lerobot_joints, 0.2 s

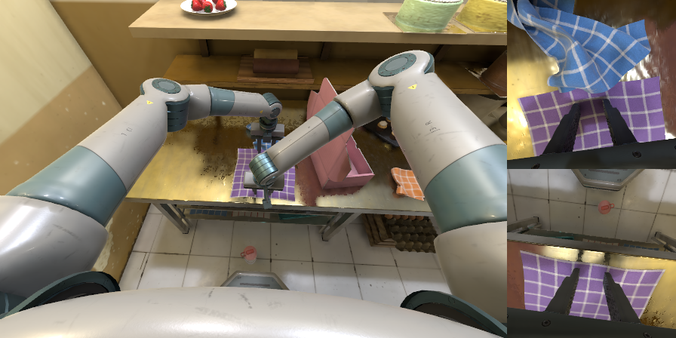R joints 91 9 -128 117 57 -64 123, 487 -15 16, 26 -1 -97, 3 100 0, 45. L joints 82 3 -110 62 -88 68 59, 682 -24 13, 0 0 -100, -3 -100 0, 43. Torso joints 777. Base. Head 3 54. Camera 129 3 671, 58 3 -81, 5 -100 0
{"right_j1.pos": 91.3, "right_j2.pos": 8.5, "right_j3.pos": -127.7, "right_j4.pos": 117.2, "right_j5.pos": 56.7, "right_j6.pos": -64.0, "right_j7.pos": 122.9, "right_grip.pos": 35, "left_j1.pos": 81.8, "left_j2.pos": 3.0, "left_j3.pos": -110.1, "left_j4.pos": 62.1, "left_j5.pos": -88.2, "left_j6.pos": 67.9, "left_j7.pos": 58.6, "left_grip.pos": 34, "t1.pos": 776.7, "forward.pos": 0.0, "left.pos": 0.0, "turn_left.pos": 0.0, "pan.pos": 2.9, "tilt.pos": 54.3}

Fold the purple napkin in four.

{"right_j1.pos": 91.1, "right_j2.pos": 8.4, "right_j3.pos": -127.6, "right_j4.pos": 116.9, "right_j5.pos": 56.7, "right_j6.pos": -63.9, "right_j7.pos": 122.8, "right_grip.pos": 29, "left_j1.pos": 81.6, "left_j2.pos": 3.2, "left_j3.pos": -110.2, "left_j4.pos": 62.1, "left_j5.pos": -88.2, "left_j6.pos": 67.8, "left_j7.pos": 58.5, "left_grip.pos": 27, "t1.pos": 776.3, "forward.pos": -0.1, "left.pos": -0.1, "turn_left.pos": 0.0, "pan.pos": 2.8, "tilt.pos": 54.3}
